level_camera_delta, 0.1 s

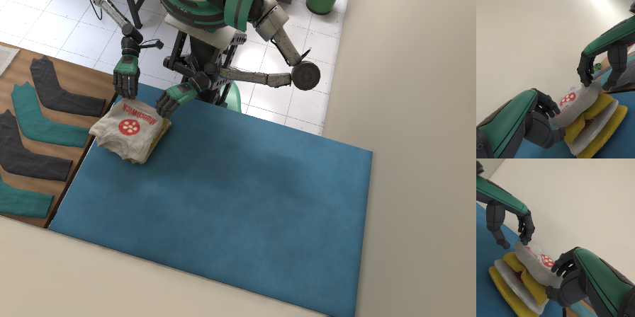R -306 923 589, -1 76 -66, -3 -66 -75, 28, tips 15 25 124, 21 68 125, 4 68 126, -13 69 122, -28 71 109. L -188 922 528, -51 76 -41, 59 65 47, 28, tips 15 -25 124, 21 -68 126, 4 -68 126, -12 -69 122, -28 -71 109. Base. Camera 1031, 8 93 35, 100 -9 0

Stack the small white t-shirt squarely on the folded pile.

R501499502500500500499t500500500i500500500m500500500r500500500l500500501 L501499502500500500500t500501500i500500500m500500500r500500500l500500500 B469500500
